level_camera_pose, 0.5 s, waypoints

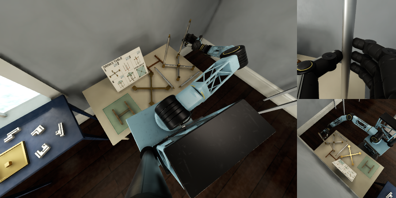R 383 698 996, -80 -1 60, 60 0 80, 15, tips 0 -19 173, 30 19 177, 0 19 177, -30 19 177. Base. Camera 1615, 0 91 41, 100 0 0
R596675499420499560560500580015t500500500i500500500m500500500r500500500 B500500500

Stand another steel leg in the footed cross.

R595682499420499560560500580001t500523489i500486495m500486495r500486495
